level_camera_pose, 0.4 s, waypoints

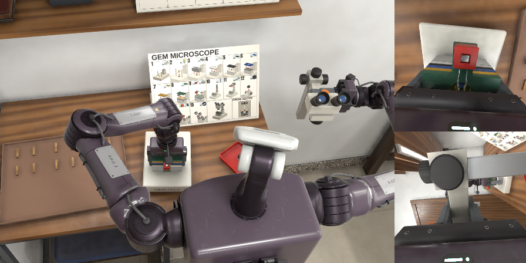R 416 1059 928, -100 0 -2, 0 100 0, 30. L -47 1331 841, 0 100 0, -100 0 -2, 104. Base. Camera 1404, 4 81 59, 100 -4 0
R604765482400500498500600500030 L488833460500600500400500498104 B500500500

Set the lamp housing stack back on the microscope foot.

R604764482400500498500600500000 L488833460500600500400500498110
